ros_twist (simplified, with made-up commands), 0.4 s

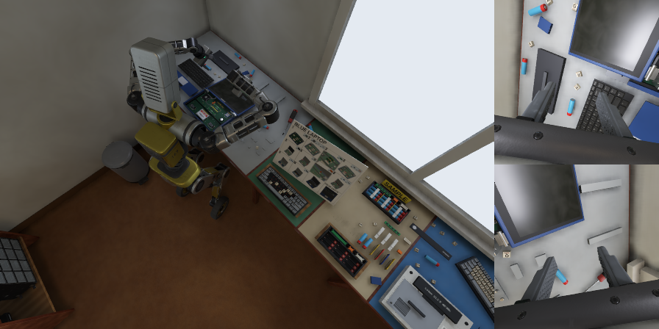R 489 -144 190, 42 -13 -90, 88 -21 44, 60. L 570 189 188, 43 -10 -90, -87 21 -44, 60. Base. Camera -297 -665 1268, 34 24 -91, 54 -84 -2

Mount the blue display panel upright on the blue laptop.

right_twist: {linear: {x: -0.016, y: -0.013, z: -0.151}, angular: {x: 0.23, y: 0.70, z: 0.00}}
right_gripper: {position: 0.060}
left_twist: {linear: {x: -0.004, y: 0.008, z: -0.145}, angular: {x: 0.17, y: 0.72, z: -0.02}}
left_gripper: {position: 0.060}
cmd_vel: {linear: {x: 0.000, y: 0.000}, angular: {z: 0.000}}
